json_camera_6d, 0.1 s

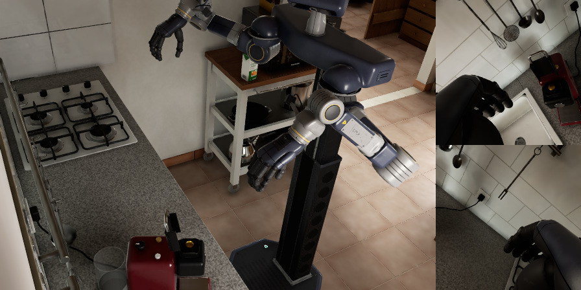R -171 -311 1549, -10 83 54, -83 23 -51, 57, tips 15 11 124, 21 82 126, 4 84 125, -12 84 122, -28 87 110. L 124 84 1148, -10 80 60, 91 -18 38, 57, tips 15 -11 124, 21 -82 126, 4 -84 125, -12 -84 122, -27 -87 110. Camera 2180, 5 -79 -61
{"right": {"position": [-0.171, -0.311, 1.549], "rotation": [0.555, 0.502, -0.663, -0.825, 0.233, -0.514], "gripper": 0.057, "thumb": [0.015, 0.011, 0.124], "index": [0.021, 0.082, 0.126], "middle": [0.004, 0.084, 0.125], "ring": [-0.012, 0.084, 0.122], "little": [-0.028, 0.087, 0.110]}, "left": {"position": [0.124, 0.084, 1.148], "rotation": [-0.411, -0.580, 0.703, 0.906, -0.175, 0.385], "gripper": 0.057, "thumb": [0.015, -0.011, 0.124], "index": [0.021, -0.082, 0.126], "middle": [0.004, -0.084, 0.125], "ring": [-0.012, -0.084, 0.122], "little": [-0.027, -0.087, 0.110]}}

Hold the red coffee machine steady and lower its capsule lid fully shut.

{"right": {"position": [-0.161, -0.260, 1.526], "rotation": [0.607, 0.465, -0.644, -0.784, 0.215, -0.583], "gripper": 0.048, "thumb": [0.015, 0.012, 0.124], "index": [0.021, 0.081, 0.126], "middle": [0.004, 0.083, 0.125], "ring": [-0.012, 0.078, 0.122], "little": [-0.028, 0.080, 0.109]}, "left": {"position": [0.098, 0.089, 1.150], "rotation": [-0.379, -0.589, 0.714, 0.916, -0.128, 0.380], "gripper": 0.046, "thumb": [0.015, -0.015, 0.124], "index": [0.021, -0.077, 0.126], "middle": [0.004, -0.079, 0.125], "ring": [-0.012, -0.079, 0.122], "little": [-0.028, -0.078, 0.110]}}
